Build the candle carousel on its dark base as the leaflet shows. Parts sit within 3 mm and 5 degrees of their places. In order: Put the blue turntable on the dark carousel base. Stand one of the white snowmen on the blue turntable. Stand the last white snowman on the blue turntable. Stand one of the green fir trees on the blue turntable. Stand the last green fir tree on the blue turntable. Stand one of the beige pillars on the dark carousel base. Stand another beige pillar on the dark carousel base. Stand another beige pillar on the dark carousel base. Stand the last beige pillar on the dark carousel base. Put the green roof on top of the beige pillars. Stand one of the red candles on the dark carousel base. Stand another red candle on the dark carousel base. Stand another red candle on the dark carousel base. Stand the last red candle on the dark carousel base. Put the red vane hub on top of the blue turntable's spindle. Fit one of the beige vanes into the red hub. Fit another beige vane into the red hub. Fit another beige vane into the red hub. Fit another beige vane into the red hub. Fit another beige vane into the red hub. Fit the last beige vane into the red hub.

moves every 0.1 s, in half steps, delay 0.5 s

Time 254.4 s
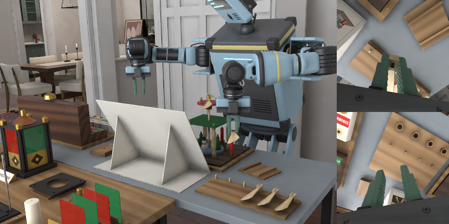C513 R463583684500600501600500500026e467542760 L551593570500600502600500497014e628533568

L485446602501444498500
L487466581500454500500
L492488556500466500500
L496510531500482500500
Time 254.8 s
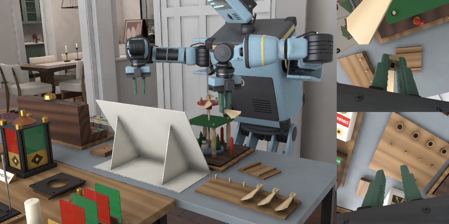C513 R463583684500600501600500500026e467542759 L549581593499600501592501540014e623526570

L498524513500492500500
L499520502
hold
L500500500
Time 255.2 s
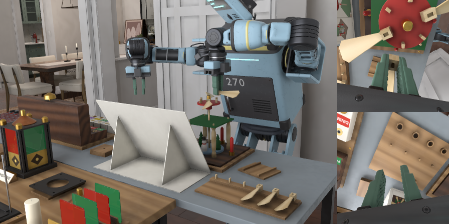C513 R463583684500600501600500500026e467543759 L545570616500600500566500575014e611514578

hold
hold
hold
L501506498
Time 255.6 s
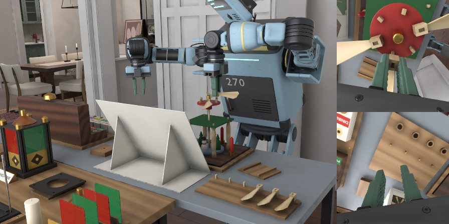C513 R463583684500600501600500500026e467543759 L545573619500600500561500579014e610515578

L501512498500502500500
L500514500
L500512500
L500514500
L500518500
L500518500
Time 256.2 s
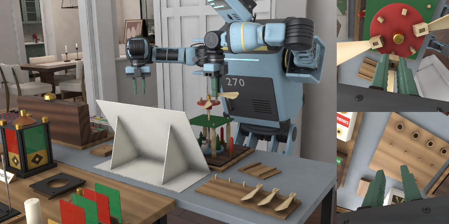C513 R463583684500600501600500500026e467543759 L545574619500600500562500579014e610516578

L500514500500498500500
hold
hold
hold
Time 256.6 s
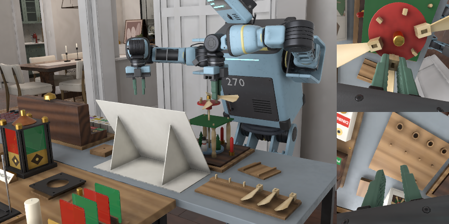C513 R463583684500600501600500500026e467543759 L545577619500600500562500578014e610518578

L500500500500500500510
hold
hold
hold
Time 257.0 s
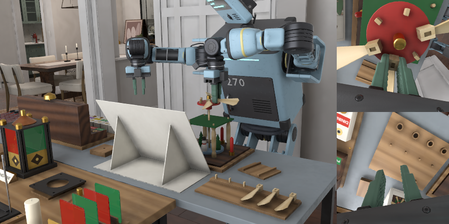C513 R463583684500600501600500500026e467543759 L545579619500600500561500579014e609519577

hold
hold
L500486500500500500508e502484505
L499470502e501480507
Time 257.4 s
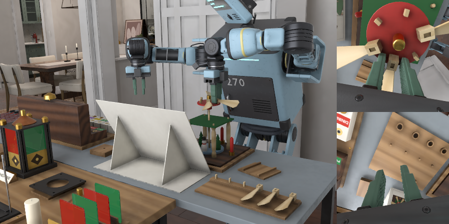C513 R463583684500600501600500500026e467543759 L545579619500600500561500579024e609519577

L496448503504498502500e509478504
L491438504512492504500e509480504
L479440512528480507500
L460446522546466511500
L448450528564456511500
L440444531573452510500
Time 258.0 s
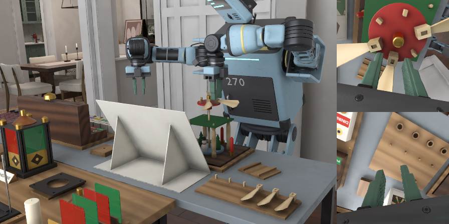C513 R463582684500600501600500500026e467542760 L545575619500600500561500579032e610516578

L437438531579452503500
L437436524580452500500
L436440499573448496500
L436444472561444494500
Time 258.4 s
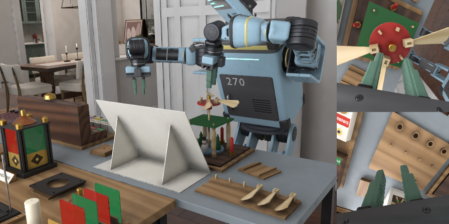C513 R463583684500600501600500500026e467542760 L539562623491596525546482587032e612516577

L438450445547442494500
L443456422539440497500e532502489
L445460413538440499500
L446460411542444501500
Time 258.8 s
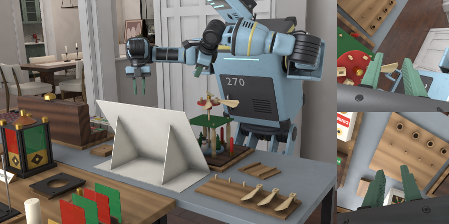C513 R463583684500600501600500500026e467542760 L525549628472568568516434573032e613527573

L446460411547450503500
L447458409551454505500
L451460406554458504500
L456464404551460505500
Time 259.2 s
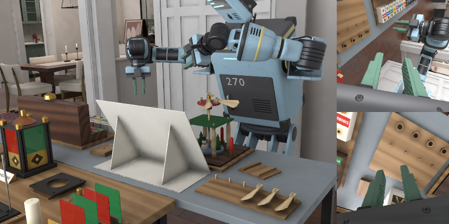C513 R463583684500600501600500500026e467542760 L512538615443544569487412545032e617532571

L467478401538458496500
L479494398521454486500
L493506398504450479500
R500500500 L501516403495448478500
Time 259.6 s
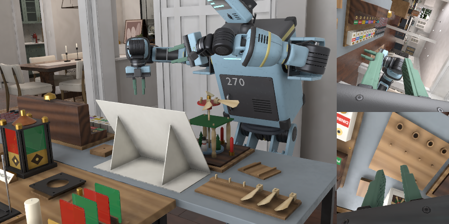C513 R463583684500600501600500500026e467542760 L499527593417517553479402498032e619537570

L504514411493448483500
L505512418493452488500
L504510424493456492500
L506508425492456498500
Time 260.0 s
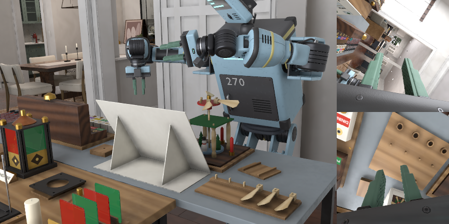C513 R463583684500600501600500500026e467542760 L494525574406514530477406473032e620534570

L507508428490458502500
L510506436494462504500
L511508447497470505500e463466542
L511510456499474506500e482494513
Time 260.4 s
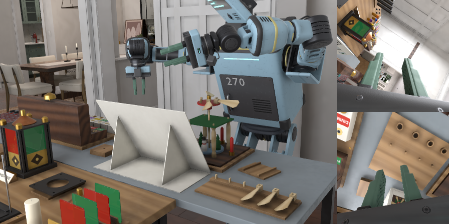C513 R463583684500600501600500500026e467542759 L494528555403525494478408468032e623514574

L512516459500476504500e488506501
L521528461511476501500e495506497
L541558467530476497500e511506492
L550570476540480495500e522506487
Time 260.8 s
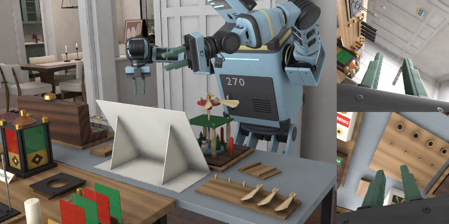C513 R463583684500600501600500500026e467542759 L496530539409522463491406467032e613496588

L545560486536486495500e521504488
L536546495531488495500e518500491
L531544500529490495500e517500493
L530542499529492495500e517502493
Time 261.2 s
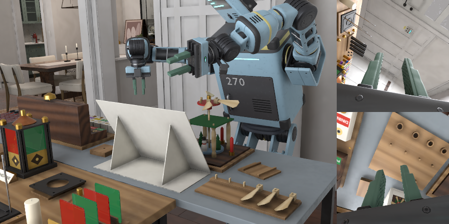C513 R463583684500600501600500500026e467542759 L501537530417525450499410456032e613497587

L532548498530490493500e513506491
L535546497529488492500e512504493
L536550500529488492500e514510489
L538552501530486493500e524522478
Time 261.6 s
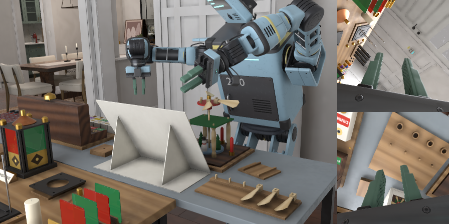C513 R463582684500600501600500500026e467542760 L510548529423540451501423436032e618498585

L538550501531484491500e531536469
L549564500539478488500e540554460
L570592499553468484500e544576452
L584606497558460477500e536588455
